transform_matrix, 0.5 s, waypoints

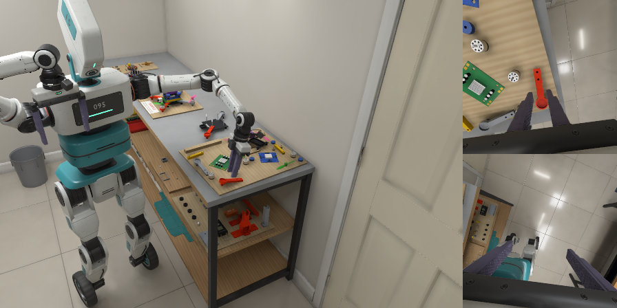R 318 -194 403, 0 0 -100, 0 -100 0, 128. L 497 402 71, -7 -18 -98, 95 -33 0, 32. Base. Camera 1452 -514 1020, -61 58 -54, 67 74 3
right matrix: 1.000 0.000 0.001 0.318 0.000 -1.000 0.000 -0.194 0.001 0.000 -1.000 0.403; gripper: 0.128
left matrix: 0.319 0.945 -0.065 0.497 0.928 -0.326 -0.182 0.402 -0.193 -0.003 -0.981 0.071; gripper: 0.032
base: 0.000 0.000 0.000

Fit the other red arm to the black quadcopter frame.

right matrix: 1.000 0.000 0.000 0.318 0.000 -1.000 0.001 -0.194 0.000 -0.001 -1.000 0.403
left matrix: 0.322 0.945 -0.063 0.495 0.927 -0.328 -0.181 0.396 -0.192 0.001 -0.981 0.031
